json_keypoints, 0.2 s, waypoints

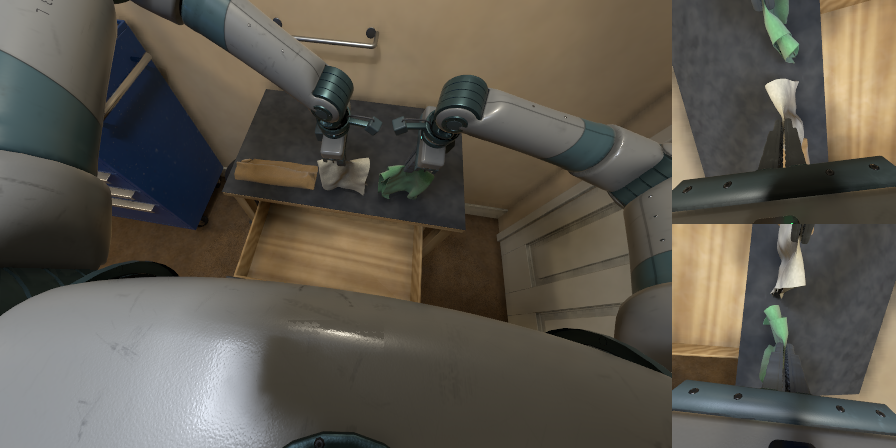R 559 -124 924, 25 7 -97, 97 0 25, 5. L 560 62 914, 24 -7 -97, -97 0 -24, 5. Base. Camera 116 8 1470, 41 6 -91, 15 -99 0
{"right": {"points": [529.3, -132.8, 1040.1, 547.1, -124.0, 921.1, 571.3, -123.9, 927.3]}, "left": {"points": [531.0, 69.8, 1030.3, 548.3, 61.5, 911.2, 572.2, 61.5, 917.2]}, "base": [0.0, 0.0, 0.000]}

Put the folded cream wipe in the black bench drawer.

{"right": {"points": [467.9, -131.1, 1020.2, 501.2, -122.5, 904.6, 524.5, -122.5, 914.0]}, "left": {"points": [470.1, 70.5, 1009.9, 503.1, 62.0, 894.2, 526.1, 62.0, 903.4]}, "base": [0.3, 0.0, 0.000]}
